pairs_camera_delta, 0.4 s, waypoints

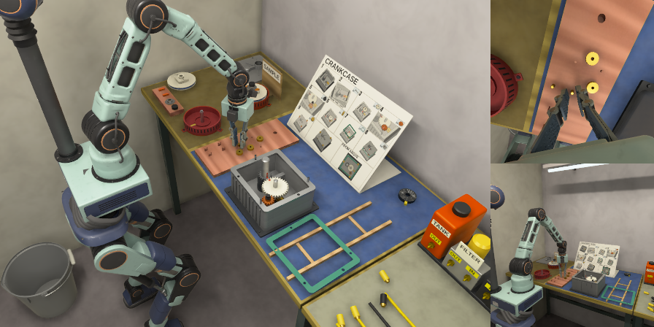R -23 -80 1553, 2 72 70, 91 29 -32, 19. Base. Camera 1061, 0 -72 -70

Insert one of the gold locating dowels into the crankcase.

position x=+0 y=+0 z=+0 grip=-19
